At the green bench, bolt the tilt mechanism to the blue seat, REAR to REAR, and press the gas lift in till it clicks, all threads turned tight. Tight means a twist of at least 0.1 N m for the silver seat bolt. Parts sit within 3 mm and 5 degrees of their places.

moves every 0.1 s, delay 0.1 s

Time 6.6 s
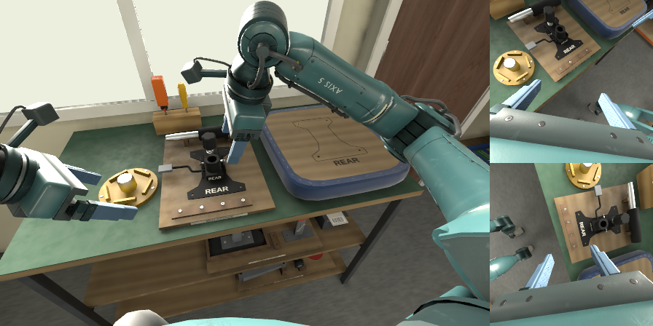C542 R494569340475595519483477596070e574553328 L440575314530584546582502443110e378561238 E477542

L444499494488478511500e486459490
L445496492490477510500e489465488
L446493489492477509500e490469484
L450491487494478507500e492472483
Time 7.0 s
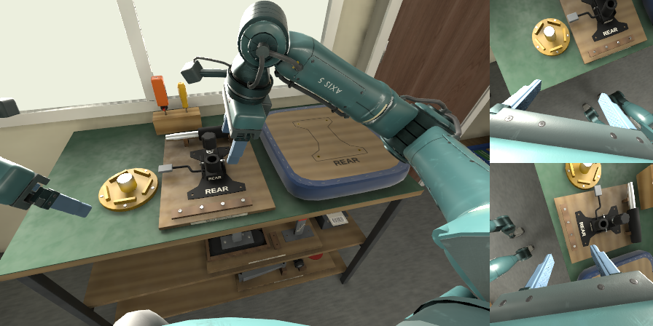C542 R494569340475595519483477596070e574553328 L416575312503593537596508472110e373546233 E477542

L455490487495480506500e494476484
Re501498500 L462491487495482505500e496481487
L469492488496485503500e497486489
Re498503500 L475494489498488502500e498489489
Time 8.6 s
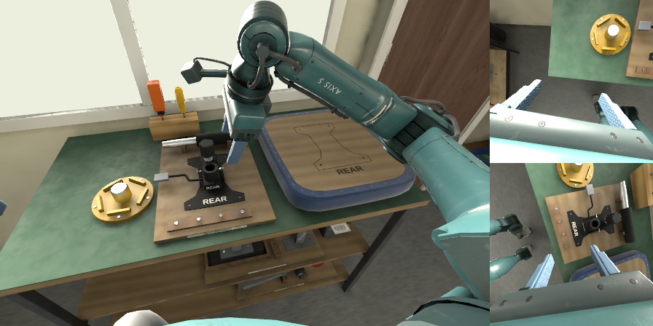C542 R494569340475595519483477596070e573553325 L391569303481595525598517511110e370535221 E477542

B557472501
B555473501
B550475500
B543478500
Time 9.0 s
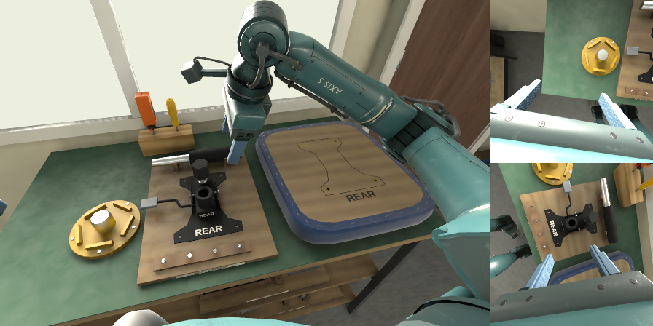C542 R494569340475595518483477596070e573553327 L391569303481595524598517510110e371535224 E477542

B533484500
B520490500
B507496500
hold
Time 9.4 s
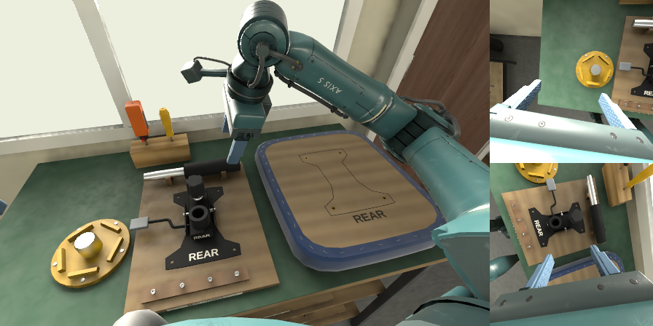C542 R494569340475595518483477596070e573553327 L391569303481595524598517510110e371535223 E477542

hold
hold
hold
hold
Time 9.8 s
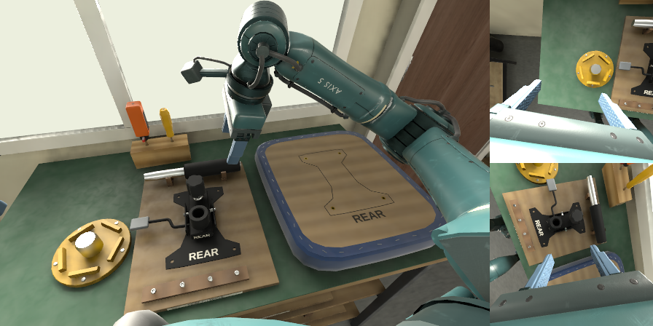C542 R494569340475595519483477596070e573553328 L391569303481595524598517511110e371535224 E477542

hold
R497504499499500500496
R494510499498500500500e501499500
R489518498496499500500e500498501
R485525497494499501500
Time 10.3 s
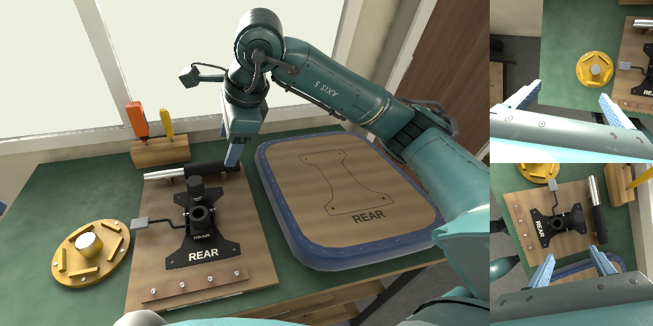C542 R492572340475595517482479596066e573554328 L391569303481595524598517511110e371536224 E477542

R480534495492499501500
R477539495491499501500
R475540494490499501500
R476539495491499501500
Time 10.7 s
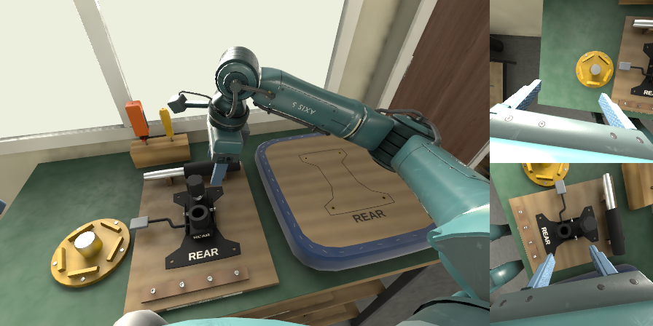C542 R484586338474596505481490598066e569558328 L391568303481595524598517511110e371535224 E477542

R477537495493499501500
R480532496495499501500
R484525497
R487519498499500500500
